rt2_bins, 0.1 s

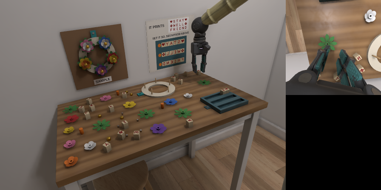R 797 -373 864, -8 5 -100, 53 85 0, 31. Base. Camera 123 391 1235, 77 -44 -46, -53 -84 -9

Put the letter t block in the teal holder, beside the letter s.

0 138 124 128 129 128 92 184 128 128 128
